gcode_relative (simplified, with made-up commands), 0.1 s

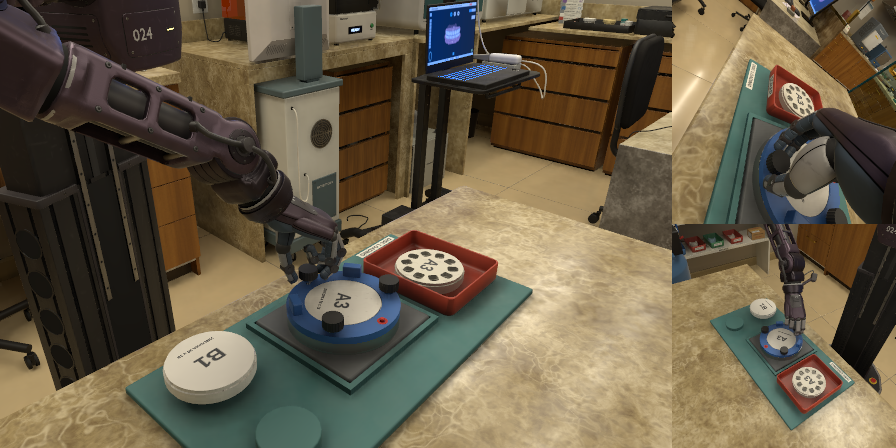R 442 -155 66, 0 -1 -100, 70 72 -1, 28, tips 12 19 105, 21 60 106, 5 59 106, -8 34 55, -18 33 50. Base. Camera 699 -678 427, -34 82 -45, 92 39 0

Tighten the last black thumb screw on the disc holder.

G91 G1 X-0.2 Y-0.1 Z-0.4 A0.0 B0.0 C-0.8 S20.5
M100 (thumb) 0.5 5.7 -2.4
M100 (index) -0.4 -1.7 -0.9
M100 (middle) 0.0 -1.2 -1.3
